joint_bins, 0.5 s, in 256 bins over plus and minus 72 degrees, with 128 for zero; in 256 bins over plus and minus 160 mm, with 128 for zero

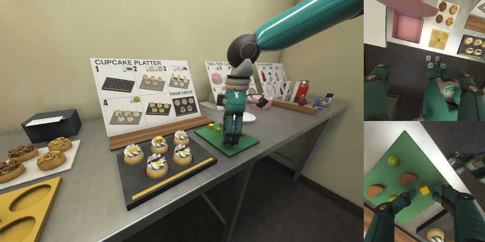R joints 68 97 -79 123 86 -63 -88, 344 -380 32, 0 1 -100, -67 74 1, 31, tips 0 -25 146, 12 24 146, -12 24 147. L joints 117 73 -60 101 -59 115 -26, 382 215 412, -1 -1 -100, 0 -100 1, 126, tips 0 75 145, 12 -74 147, -12 -74 147. Torso joints 470. Base. Head -39 24. Camera 179 -59 235, 71 -58 -41, -63 -77 0

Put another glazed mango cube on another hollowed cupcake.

128 128 128 128 128 128 128 41 128 132 129 128 124 128 128 124 128 128 128 128 128 128 128 128 255 128 128 128 128 128 128 128 128 128 128 128 128 128 128 128
